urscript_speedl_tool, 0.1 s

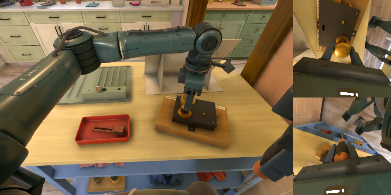R 189 204 89, 0 100 -1, -80 0 -60, 33. L 141 329 349, 1 100 1, -29 1 -96, 49. Base. Head 19 42. Camera 468, 0 67 74, 100 0 0

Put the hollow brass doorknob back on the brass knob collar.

speedl(in_tool([0.000, 0.000, 0.000, 0.00, 0.00, 0.00]), a=5) # right
rq_move(255) # right
speedl(in_tool([0.001, 0.000, 0.029, 0.00, 0.00, 0.00]), a=5) # left
rq_move(164) # left
set_base([0.000, 0.000, 0.00])
set_head([0.00, 0.00])
